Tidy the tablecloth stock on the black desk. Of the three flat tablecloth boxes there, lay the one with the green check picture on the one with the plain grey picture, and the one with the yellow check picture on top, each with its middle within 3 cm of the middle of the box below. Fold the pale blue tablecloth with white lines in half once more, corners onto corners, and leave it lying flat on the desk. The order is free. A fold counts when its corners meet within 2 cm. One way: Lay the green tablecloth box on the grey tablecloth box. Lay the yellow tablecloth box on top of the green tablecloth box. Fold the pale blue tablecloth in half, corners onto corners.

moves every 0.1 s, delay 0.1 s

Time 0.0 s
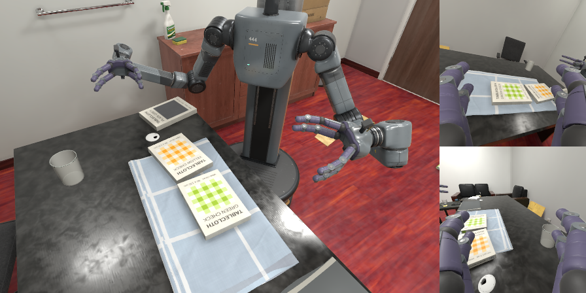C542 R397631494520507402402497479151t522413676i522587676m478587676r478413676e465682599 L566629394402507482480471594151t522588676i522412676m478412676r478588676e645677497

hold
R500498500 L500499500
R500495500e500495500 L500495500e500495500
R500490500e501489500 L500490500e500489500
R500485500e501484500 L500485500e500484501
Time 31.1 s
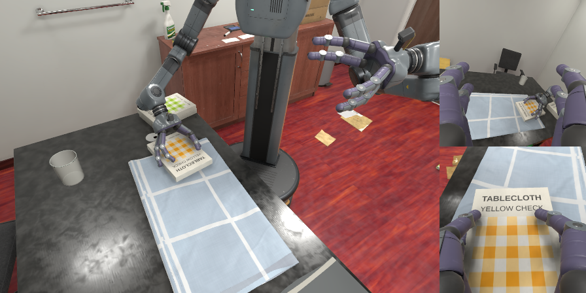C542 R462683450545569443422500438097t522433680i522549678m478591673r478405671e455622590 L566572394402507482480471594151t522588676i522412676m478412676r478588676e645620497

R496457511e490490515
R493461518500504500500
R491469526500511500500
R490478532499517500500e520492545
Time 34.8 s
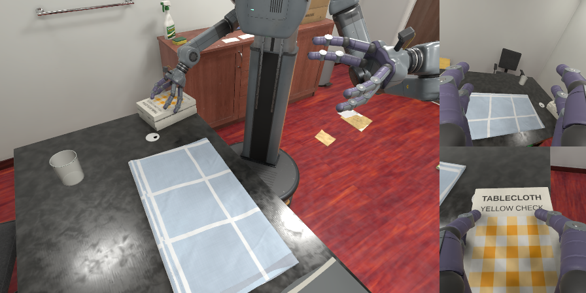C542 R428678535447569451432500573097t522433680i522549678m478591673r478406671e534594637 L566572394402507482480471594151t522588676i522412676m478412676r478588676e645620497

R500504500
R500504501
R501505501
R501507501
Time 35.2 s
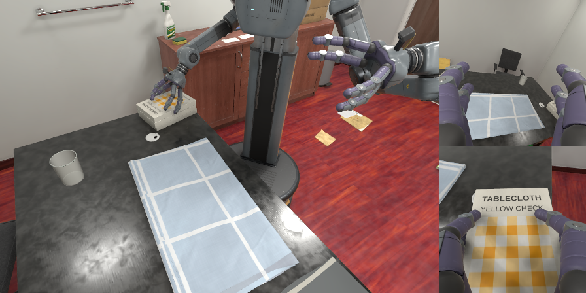C542 R428679535447569450431500573097t522433680i522549678m478592672r478406671e533594637 L566572394402507482480471594151t522588676i522412676m478412676r478588676e645620497

R500500501
hold
hold
R500500500
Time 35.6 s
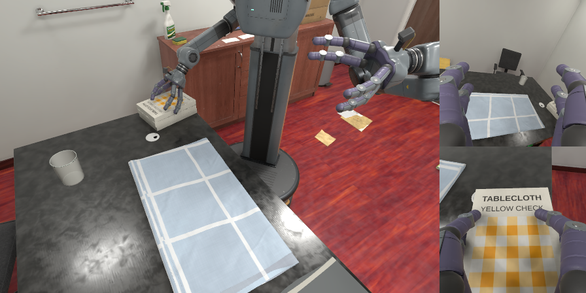C542 R428678535448569450431500573097t522433680i522549678m478592672r478406671e533594638 L566572394402507482480471594151t522588676i522412676m478412676r478588676e645620497

hold
hold
hold
hold
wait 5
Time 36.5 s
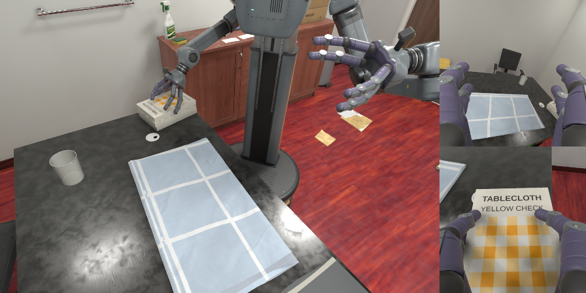C542 R428678535447569450431500573097t522433680i522549678m478592672r478406671e533594637 L566572394402507482480471594151t522588676i522412676m478412676r478588676e645620497

hold
hold
hold
hold
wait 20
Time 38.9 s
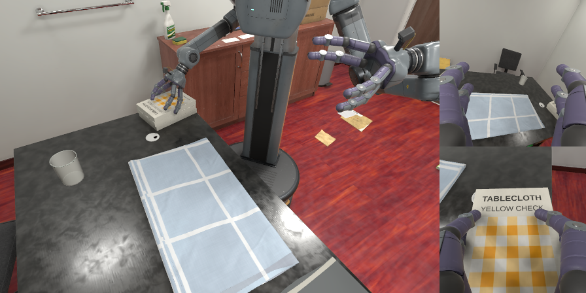C542 R428678535447569450431500573097t522433680i522549678m478592672r478406671e533594637 L566572394402507482480471594151t522588676i522412676m478412676r478588676e645620497

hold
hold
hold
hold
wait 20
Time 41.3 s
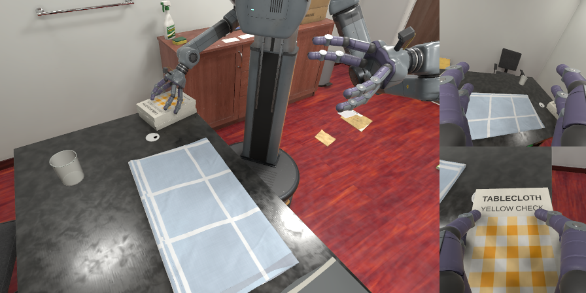C542 R428678535447569450431500573097t522433680i522549678m478592672r478406671e533594637 L566572394402507482480471594151t522588676i522412676m478412676r478588676e645620497

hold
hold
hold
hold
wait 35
